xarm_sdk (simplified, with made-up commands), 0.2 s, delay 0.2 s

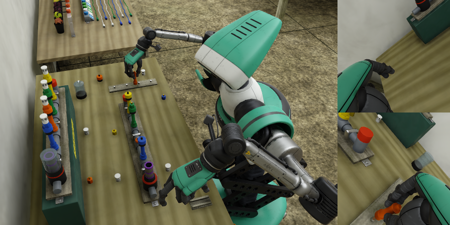R 428 -469 61, 3 1 -100, 94 35 3, 8, tips 15 32 125, 24 54 126, 7 56 125, -10 40 66, -21 39 60. L 443 399 273, 0 0 -100, -100 0 0, 96, tips 15 12 123, 24 -105 124, 6 -106 125, -10 -40 66, -21 -39 59. Base. Camera 612 865 1001, -19 -72 -67, -96 27 -1
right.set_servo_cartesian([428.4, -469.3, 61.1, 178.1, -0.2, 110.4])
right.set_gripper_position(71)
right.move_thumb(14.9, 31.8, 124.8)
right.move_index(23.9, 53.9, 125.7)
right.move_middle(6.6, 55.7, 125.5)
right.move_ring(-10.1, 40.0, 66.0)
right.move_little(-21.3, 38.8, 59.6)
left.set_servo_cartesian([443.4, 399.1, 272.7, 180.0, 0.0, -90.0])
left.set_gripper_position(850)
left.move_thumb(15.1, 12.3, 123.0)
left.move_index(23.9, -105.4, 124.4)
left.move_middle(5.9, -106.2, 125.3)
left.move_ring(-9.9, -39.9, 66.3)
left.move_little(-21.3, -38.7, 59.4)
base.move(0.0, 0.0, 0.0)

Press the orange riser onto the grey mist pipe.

right.set_servo_cartesian([428.9, -464.2, 80.4, 178.1, -0.2, 109.9])
right.set_gripper_position(0)
right.move_thumb(16.9, 47.8, 119.8)
right.move_index(22.0, 45.0, 122.2)
right.move_middle(6.1, 49.7, 122.1)
right.move_ring(-10.0, 40.0, 60.7)
right.move_little(-19.8, 38.9, 54.4)
left.set_servo_cartesian([443.4, 399.2, 272.7, 180.0, 0.0, -90.0])
left.move_thumb(15.0, 12.0, 123.1)
left.move_index(23.1, -105.7, 124.2)
left.move_middle(6.0, -106.2, 125.3)
left.move_ring(-10.0, -40.0, 66.2)
left.move_little(-21.0, -38.7, 59.3)
